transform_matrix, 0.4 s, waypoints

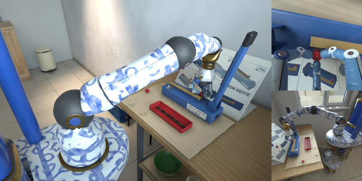R 674 -11 845, 0 1 -100, 35 94 1, 19, tips 0 -18 132, 16 8 132, -15 9 131. Base. Camera -44 -425 1355, 50 68 -54, 80 -60 -1
matrix: -0.938 0.347 0.000 0.674 0.347 0.938 0.006 -0.011 0.002 0.006 -1.000 0.845; gripper: 0.019; thumb: 0.000 -0.018 0.132; index: 0.016 0.008 0.132; middle: -0.015 0.009 0.131
base: 0.000 0.000 0.000

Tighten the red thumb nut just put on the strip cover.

matrix: -0.314 0.949 -0.003 0.674 0.949 0.314 0.002 -0.011 0.003 -0.002 -1.000 0.844; gripper: 0.005; thumb: 0.000 -0.017 0.131; index: 0.013 0.007 0.130; middle: -0.013 0.007 0.130
